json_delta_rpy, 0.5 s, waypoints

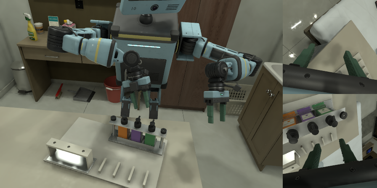R 460 10 254, 39 28 -88, 18 91 37, 44. L 509 331 249, 56 9 -82, 51 -82 26, 70. Base. Camera 1148 7 807, -81 0 -58, -5 100 6

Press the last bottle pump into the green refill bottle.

{"right": {"position": {"x": -5.7, "y": -10.8, "z": 9.1}, "rotation": {"roll": 3.7, "pitch": -4.9, "yaw": 0.1}, "grip": 0.63}, "left": {"position": {"x": -0.2, "y": 0.6, "z": 0.2}}, "base": {"forward": 0.0, "left": -0.2, "turn_left": 0.0}}
